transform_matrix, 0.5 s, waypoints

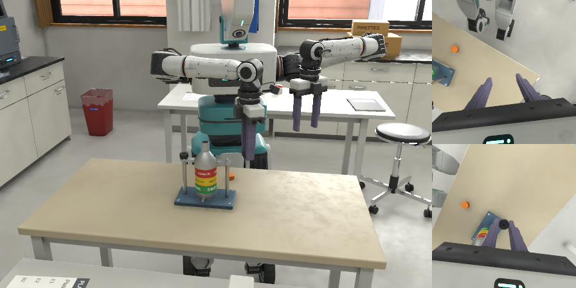R 519 -7 178, 0 0 -100, 98 20 0, 27. L 349 220 203, 0 0 -100, -42 91 0, 69. Base. Camera 1684 -201 693, -92 8 -38, 8 100 0
right matrix: -0.198 0.980 0.001 0.519 0.980 0.198 0.001 -0.007 0.001 0.001 -1.000 0.178; gripper: 0.027
left matrix: -0.908 -0.418 0.000 0.349 -0.418 0.908 0.002 0.220 -0.001 0.001 -1.000 0.203; gripper: 0.069
base: 0.000 0.000 0.000

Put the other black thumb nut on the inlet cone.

right matrix: -0.713 0.701 0.003 0.498 0.701 0.713 -0.004 -0.054 -0.005 0.000 -1.000 0.193; gripper: 0.013
left matrix: -0.908 -0.418 0.001 0.349 -0.418 0.908 0.003 0.220 -0.002 0.002 -1.000 0.203
